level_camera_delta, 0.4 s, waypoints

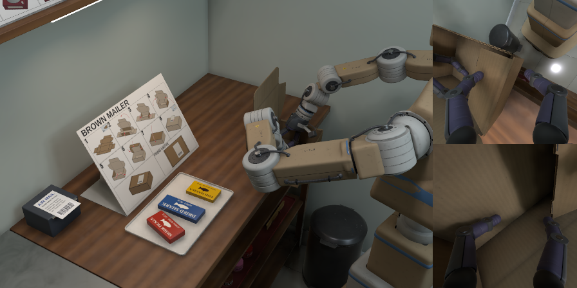R 229 1036 1407, -46 88 -13, -74 -46 -49, 77, tips 0 -15 143, 0 79 144. L 238 999 1248, 37 85 37, -4 42 -91, 75, tips 0 44 146, 0 -47 146. Base. Camera 1058, 0 58 81, 100 0 0

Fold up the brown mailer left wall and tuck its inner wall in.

R502510498499501499520t500483505i500503498 L495506510503504515495t500495500i500498500 B500500500
